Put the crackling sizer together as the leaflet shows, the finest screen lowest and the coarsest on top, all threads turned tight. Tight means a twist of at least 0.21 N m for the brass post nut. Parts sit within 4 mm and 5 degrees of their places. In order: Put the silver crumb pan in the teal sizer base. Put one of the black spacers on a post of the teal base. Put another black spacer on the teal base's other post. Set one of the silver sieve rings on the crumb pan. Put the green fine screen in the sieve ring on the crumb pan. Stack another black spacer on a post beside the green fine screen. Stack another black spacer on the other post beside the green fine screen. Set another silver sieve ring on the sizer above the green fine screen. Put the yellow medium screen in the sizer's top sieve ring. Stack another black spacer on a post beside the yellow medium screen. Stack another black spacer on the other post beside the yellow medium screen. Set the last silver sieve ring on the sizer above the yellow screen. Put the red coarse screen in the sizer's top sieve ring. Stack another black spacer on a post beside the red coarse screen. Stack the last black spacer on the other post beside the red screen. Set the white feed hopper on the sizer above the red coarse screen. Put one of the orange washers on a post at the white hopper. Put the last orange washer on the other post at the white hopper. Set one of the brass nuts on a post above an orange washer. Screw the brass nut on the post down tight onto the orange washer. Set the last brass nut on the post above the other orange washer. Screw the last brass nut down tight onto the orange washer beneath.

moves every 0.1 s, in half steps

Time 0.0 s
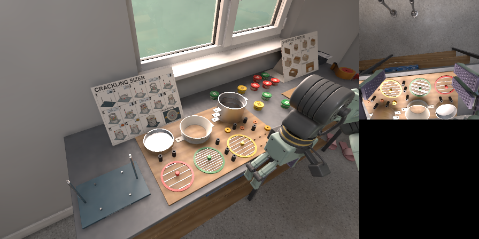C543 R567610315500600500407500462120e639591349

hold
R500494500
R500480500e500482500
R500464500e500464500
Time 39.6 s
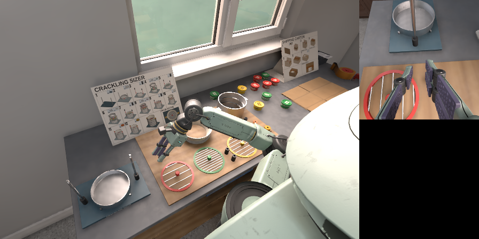C543 R488659366446581475458500591025e601640356

R591480565506496485500
R593482565507498482500
R593484565507498482500
R595484567508496484500
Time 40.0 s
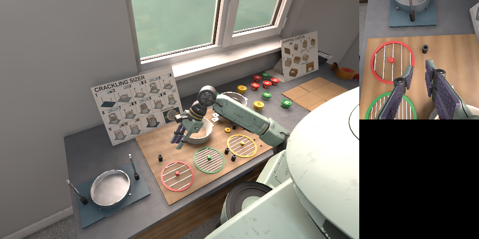C543 R505655378455586478456500590025e607633351

R595484567508496484500
R591484565508496484500
R592484566508498484500
R591484565508498484500
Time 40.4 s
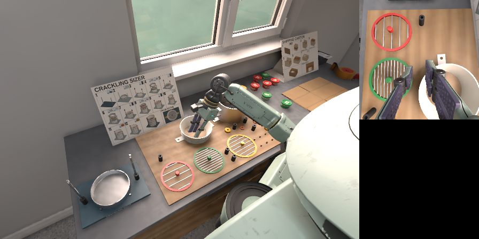C543 R524652392464592482454500589025e611627349

R593484565508498484500e512436486
R595484567508496484500e513416480
R595484567510496483500e503422488
R592482566510498483500e498444491
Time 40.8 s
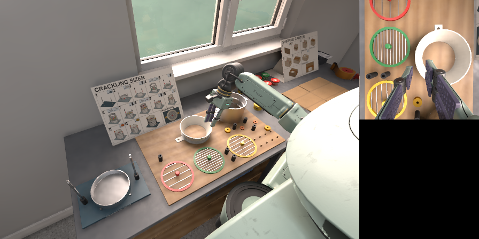C543 R546648407476596487452500588025e613613345

R592484566508498484500e494440492
R595484567509498486500e490448497
R595482567511498484500
R592486566510496483500
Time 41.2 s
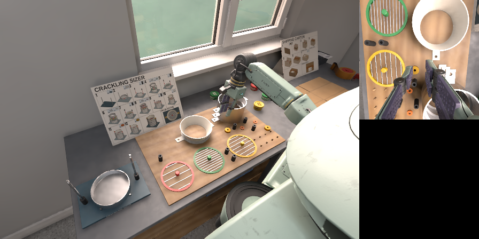C543 R565644421486599492450500587025e611604345

R593490568510496483500
R588496564509498486500
R589500563509498486500
R575506554508498487500
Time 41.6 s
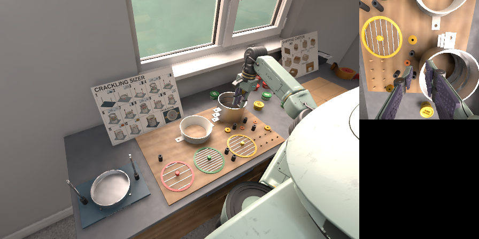C543 R584643434496600497448500586025e607601349

R554512539507498490500
R531512524504498492500
R513506510
R502502503
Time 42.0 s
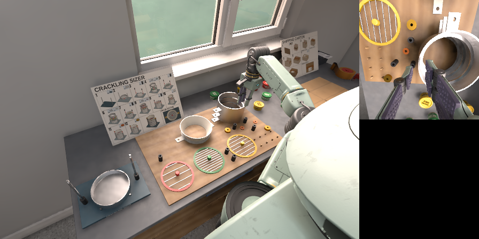C543 R590644438500600499448501585025e605602351

hold
hold
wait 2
R498502501
hold
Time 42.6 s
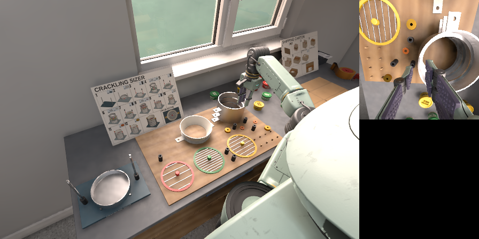C543 R590645438500600499448501585025e605602351

hold
hold
R500516500
R500532500503500500500
R502546499
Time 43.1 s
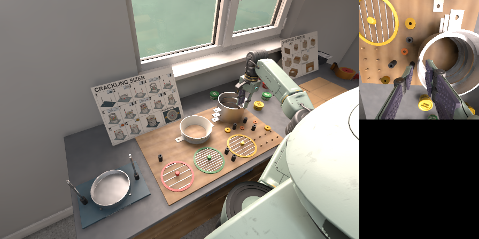C543 R590649438500600501448500585025e606603351

R502548499
R500546500
R498536501
R500520500
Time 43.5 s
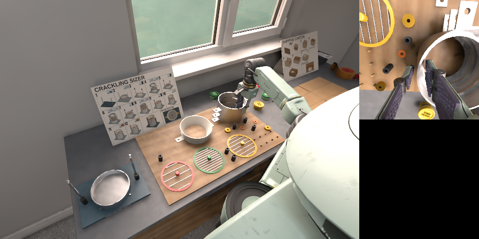C543 R590657438500600501448499585025e608608350

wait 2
R500500500
R500500500500502500475
hold
R500500500500500500500
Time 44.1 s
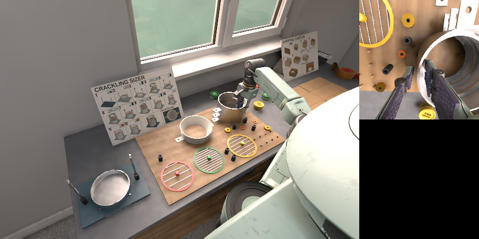C543 R590658438500600501448499586020e608608350

hold
hold
hold
hold
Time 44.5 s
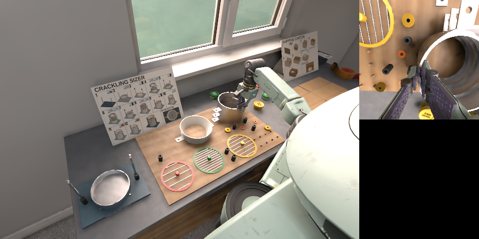C543 R590658438500600501448499586006e608608350

hold
hold
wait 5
R500498500
R500484500
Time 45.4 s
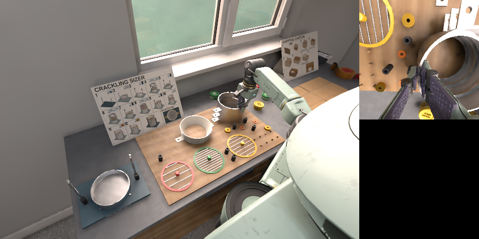C543 R590658438500600501448500586006e608608350

R498468497
R485464486
R468472474
R445474456
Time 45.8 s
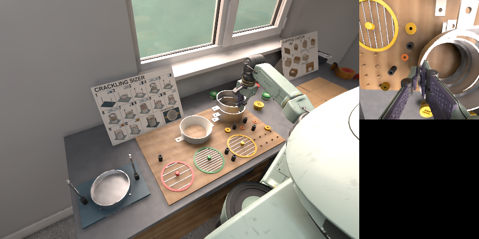C543 R585652434501600501448500586006e609605348

R426472441
R417474432
R416476431
R412478429
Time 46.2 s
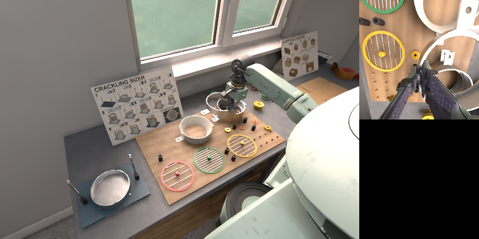C543 R568647420501600501448500586006e612601343

R412476429
R413476427
R415476429
R413478430
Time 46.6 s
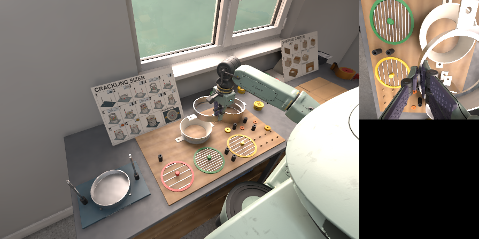C543 R550642405501600501448500586006e612597341

R410478430
R412476429
R412476429
R412476429
